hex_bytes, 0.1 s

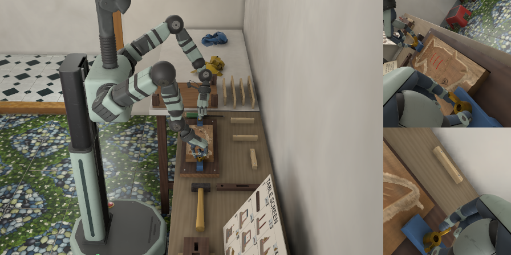R 35 1140 1531, -1 100 0, 100 1 3, 13, tips 9 21 104, 14 56 106, 5 37 62, -8 34 55. L 45 1141 1862, 0 100 -2, 11 1 99, 13, tips 20 -23 104, 12 -59 106, 5 -37 62, -9 -33 56. Base. Camera 1217, 0 54 84, 100 0 0

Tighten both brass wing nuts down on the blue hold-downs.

8007FC7FF8047FF8B5DA18008008007FD80C7F98008008008008008008048068018028098BCDF8800800800800800800800800800800800800800800800
